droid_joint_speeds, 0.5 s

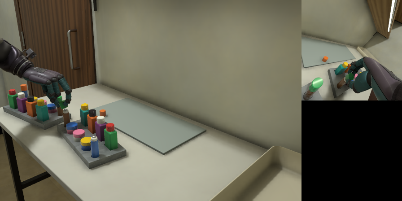R joints -80 30 -41 104 -39 68 120, 452 173 103, 19 -26 -95, 49 -81 32, 15, tips 15 32 124, 24 62 125, 6 63 125, -10 43 56, -22 41 51. Torso joints 633. Base. Camera 32 -572 430, 70 61 -37, 66 -75 1

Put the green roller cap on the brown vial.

[0.02, 0.03, 0.00, 0.02, 0.00, -0.05, 0.02, 1.00, 0.000, 0.000, 0.000, 0.000, 0.000, 0.000, 0.000, 0.000, 0.000, 0.000, 0.000, 0.000, 0.000, 0.000, 0.000, 0.000, 0.000, 0.000, 0.000]
